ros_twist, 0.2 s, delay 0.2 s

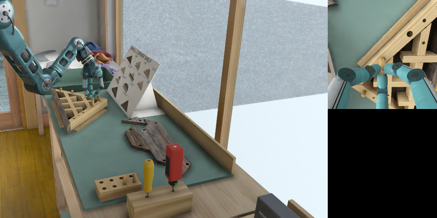R 454 218 122, -1 -2 -100, -86 51 0, 5, tips 0 -12 152, 10 6 152, -8 5 152. Base. Camera 99 -1331 725, 39 83 -39, 91 -41 4

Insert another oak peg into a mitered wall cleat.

twist: {linear: {x: -0.001, y: 0.000, z: -0.061}, angular: {x: 0.00, y: 0.00, z: 0.00}}
gripper: {position: 0.017}
thumb: {thumb_x: 0.000, thumb_y: 0.000, thumb_z: 0.000}
index: {index_x: 0.000, index_y: 0.000, index_z: 0.000}
middle: {middle_x: 0.000, middle_y: 0.000, middle_z: 0.000}
cmd_vel: {linear: {x: 0.000, y: 0.000}, angular: {z: 0.00}}
